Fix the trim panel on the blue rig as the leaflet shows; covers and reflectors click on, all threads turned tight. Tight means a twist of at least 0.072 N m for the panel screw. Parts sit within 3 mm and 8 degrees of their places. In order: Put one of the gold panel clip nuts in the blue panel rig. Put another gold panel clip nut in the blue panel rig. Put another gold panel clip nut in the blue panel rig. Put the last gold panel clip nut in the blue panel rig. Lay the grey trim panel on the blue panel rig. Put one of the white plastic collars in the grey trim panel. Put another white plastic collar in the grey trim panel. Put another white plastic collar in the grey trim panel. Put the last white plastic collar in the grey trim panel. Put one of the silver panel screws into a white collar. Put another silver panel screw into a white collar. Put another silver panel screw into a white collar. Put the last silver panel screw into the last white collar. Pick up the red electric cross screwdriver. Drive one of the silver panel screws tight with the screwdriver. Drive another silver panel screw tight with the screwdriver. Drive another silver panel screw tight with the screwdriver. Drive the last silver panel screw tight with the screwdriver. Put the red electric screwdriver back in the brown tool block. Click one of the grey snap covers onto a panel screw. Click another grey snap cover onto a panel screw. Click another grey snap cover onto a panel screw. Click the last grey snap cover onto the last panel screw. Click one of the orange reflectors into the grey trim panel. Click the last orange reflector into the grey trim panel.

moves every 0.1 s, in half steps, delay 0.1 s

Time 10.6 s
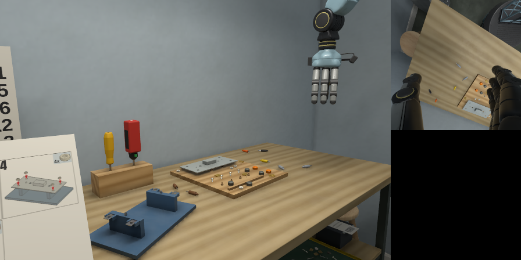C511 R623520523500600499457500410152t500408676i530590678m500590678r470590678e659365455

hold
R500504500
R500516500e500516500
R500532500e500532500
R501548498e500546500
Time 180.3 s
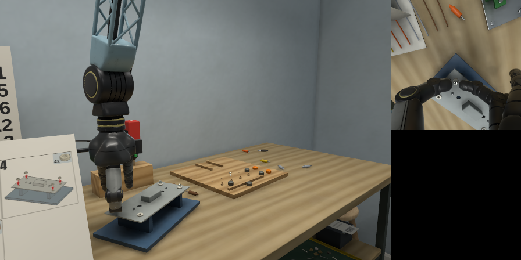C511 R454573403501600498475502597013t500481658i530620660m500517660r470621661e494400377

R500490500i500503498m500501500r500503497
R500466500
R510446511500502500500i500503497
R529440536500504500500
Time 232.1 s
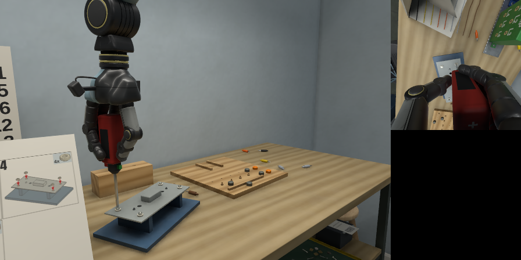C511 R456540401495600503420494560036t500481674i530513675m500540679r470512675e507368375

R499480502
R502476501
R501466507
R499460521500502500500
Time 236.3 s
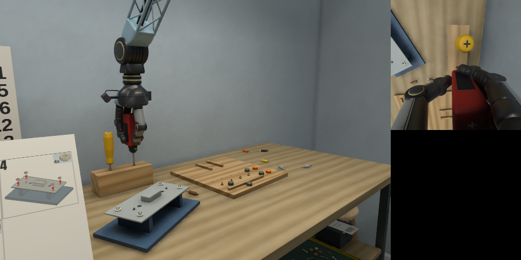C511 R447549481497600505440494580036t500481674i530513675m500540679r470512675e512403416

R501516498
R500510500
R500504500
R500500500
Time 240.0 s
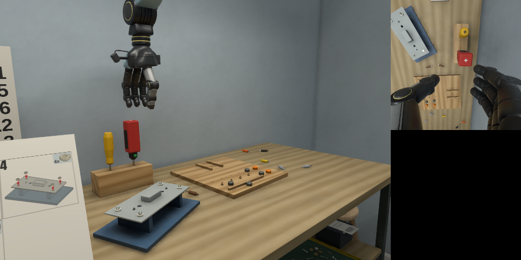C511 R457518484500600500441500581077t500450676i530548678m500551678r470548678e521380416

hold
Ri500501500
Rt500493502i500510501m500505502r500511501
R500500500t500479505i500532501m500519504r500531501
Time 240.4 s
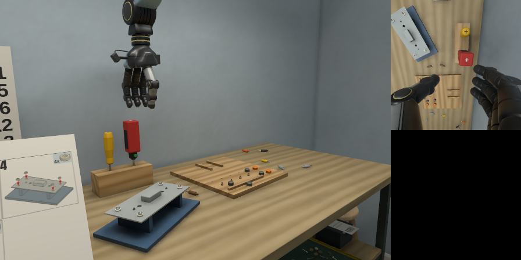C511 R457518484501600499441501580075t500450676i530548678m500548678r470548678e520381416

Rt500466502i500552494m500533502r500551494
Rt500469499i500555484m500531498r500555484
Rt500476496i500539482m500522496r500540482
Rr500519488
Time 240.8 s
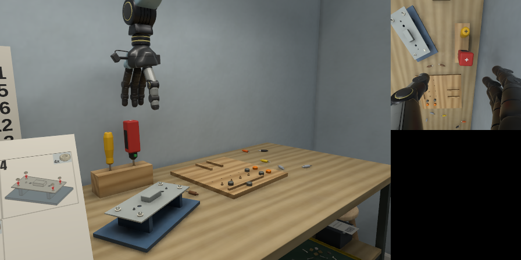C511 R457518484501600499441501580136t500421679i530599674m500579681r470599674e520381416

Ri500511492m500505499r500513490
Ri500507494
R504500502t500500499i500506495m500497500
R520510505t500505500m500493500
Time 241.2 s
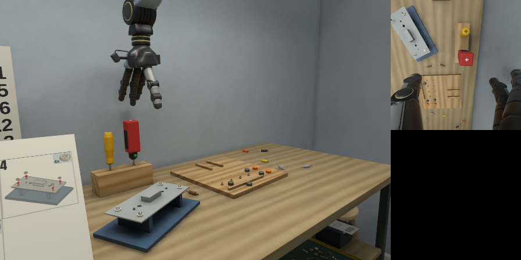C511 R457518484501600499441501580152t500408676i530621660m500591678r470623658e520381416

R538522509500502500500t500508500i500502499m500491500
R551530513500504500500t500510500m500491500
R555530515500506500500t500510500m500490500
R558530514500506500500t500509500m500490500
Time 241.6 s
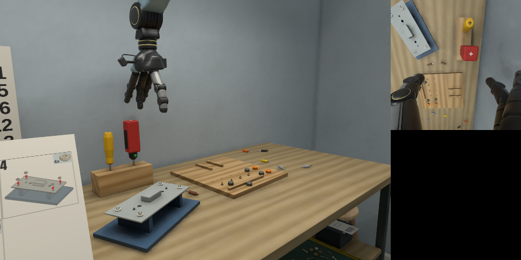C511 R463522486501600499442501581141t500416676i530626656m500580678r470624657e522381418

R556530513500506500500t500507500m500490500
R558532514500506500500t500506499m500489500e513500515
R557532514500506500500t500506499m500489500
R556532513500506500500t500507499m500489500
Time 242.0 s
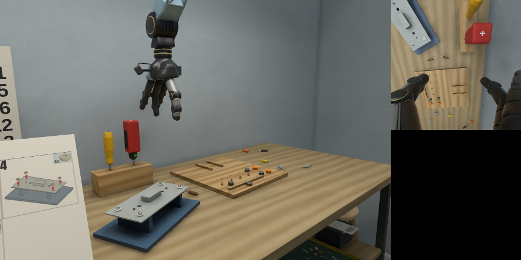C511 R475529489501600499445501584118t500426677i530625657m500567678r470624657e526380422

R556532513500506500500t500508500m500489500
R557532514500508500500t500509500m500489500
R557532514500508500500t500509500m500489498
R558532514500508500500t500509500m500488493
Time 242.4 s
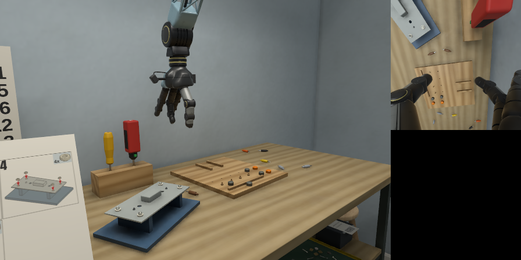C511 R487535491500600499449501586096t500434676i530625657m500553678r470624657e529381426

R556532513500508500500t500509500m500489488
R557532514501508498500t500509500m500490485
R556530513501508498500t500509500m500491489
R556530513500508500500t500510496m500490494
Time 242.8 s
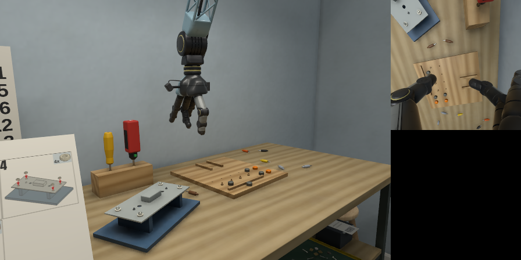C511 R499542494501600499454501589070t500444676i530625657m500537666r470624657e533383431

R558532514500508500500t500511491m500490498
R557532514502508501500t500511487m500489500
R556532513502508501500t500510485m500495500
R557532512500508500500t500509490m500496500
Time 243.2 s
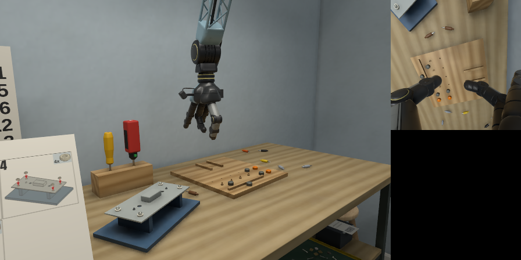C511 R510549497501600499460501592044t500458668i530625657m500525660r470624657e538385437

R558532514500508500500t500508495
R557530514500508500500t500507499
R556530513500508500500t500506500
R556532513500506500500t500506501
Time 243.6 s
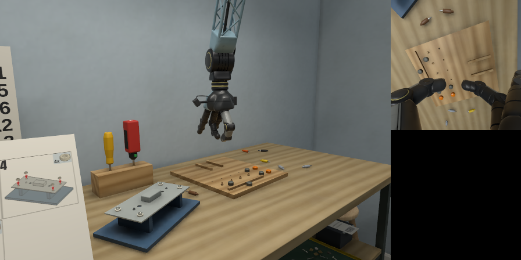C511 R522556500500600499465501594030t500469657i530625657m500522660r470624657e544388442

R556534513500506500500t500506500
R558532514500506500500
R557532514500506500500t500501499i500499501m500496498r500499501
R556536513500506500500t500500501i500499500m500499500r500500499
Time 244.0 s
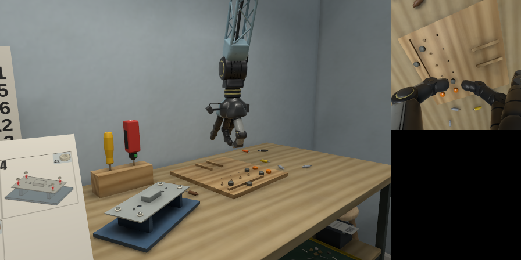C511 R534562503500600499470501595023t500475658i530625657m500521660r470624657e550393448

R550540511502506501500t500499500m500499500r500500499
R540546510502504501500t500501500i500502498m500502501r500501499
R531554506500504500500
R513552504
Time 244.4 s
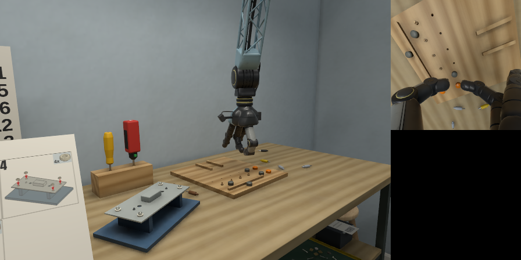C511 R544571505500600499473501596021t500475658i530620661m500520660r470624657e556399454

R504542502t500501500
R500522500
R501508498
hold
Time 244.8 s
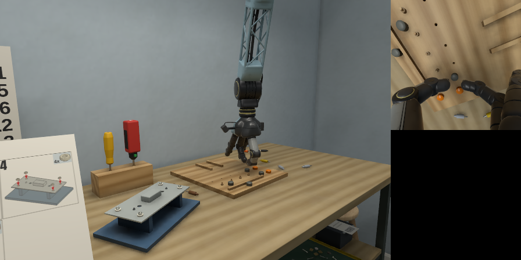C511 R546580506500600499474501597022t500476658i530623659m500521660r470625657e557407456

hold
hold
R498506499
R499514497
